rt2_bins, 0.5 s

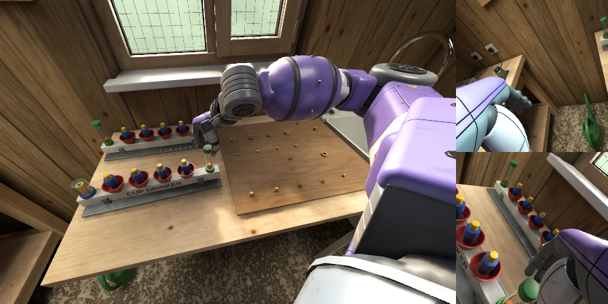R 441 -256 151, 0 0 -100, 100 -1 0, 36, tips 15 21 124, 24 72 125, 6 72 125, -10 40 66. L 399 361 341, 0 0 -100, -100 0 0, 96, tips 15 12 123, 21 -106 124, 4 -106 125, -13 -107 122. Base. Head -44 44. Camera 147 -57 472, 52 -50 -70, -69 -72 0

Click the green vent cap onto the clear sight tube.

0 128 128 128 128 128 128 196 128 132 128 128 125 128 128 123 128 128 128 128 128 128 128 128 128 128 0 128 128 128 128 128 128 128 128 128 128 128 128 128 128 128 128 128
